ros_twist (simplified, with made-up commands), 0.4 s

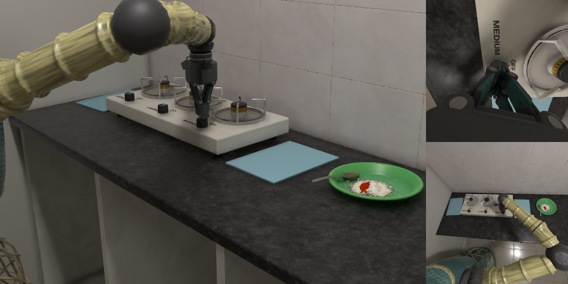R 661 -366 121, 0 1 -100, 94 -34 -1, 0. Base. Camera -347 -1612 597, 61 72 -34, 76 -65 -2

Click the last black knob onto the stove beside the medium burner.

twist: {linear: {x: 0.000, y: 0.001, z: 0.004}, angular: {x: 0.00, y: 0.00, z: 0.00}}
gripper: {position: 0.048}
cmd_vel: {linear: {x: 0.000, y: 0.000}, angular: {z: 0.000}}
